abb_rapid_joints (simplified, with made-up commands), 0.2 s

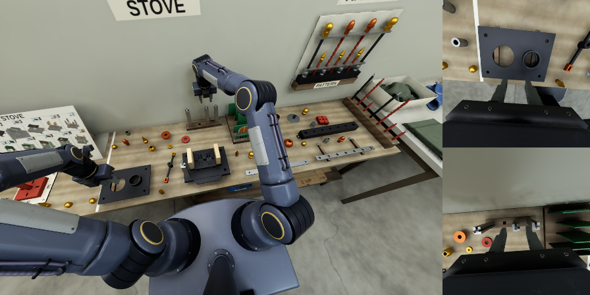R joints -16 64 2 42 -27 67 23, 695 -60 209, 25 0 -97, 1 -100 0, 41. L joints 31 15 -2 115 -24 41 -16, 341 409 140, 0 -1 -100, 0 -100 1, 38. Torso joints 476. Base. Camera 41 -13 756, 52 -11 -85, -20 -98 0
T_ROB_R: MoveAbsJ [-16.0,63.6,1.9,42.5,-26.8,67.4,22.9], v10, fine, tool0;
T_ROB_R: g_MoveTo 40.9;
T_ROB_L: MoveAbsJ [30.8,15.5,-1.9,114.6,-24.3,41.4,-15.7], v10, fine, tool0;
T_ROB_L: g_MoveTo 37.6;
Set_torso [476.3];
Set_base [0.0,0.0,0.0];

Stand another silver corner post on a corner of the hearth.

T_ROB_R: MoveAbsJ [-15.5,64.8,1.6,42.8,-27.0,65.4,23.1], v100, fine, tool0;
Set_base [-0.2,0.2,0.0];
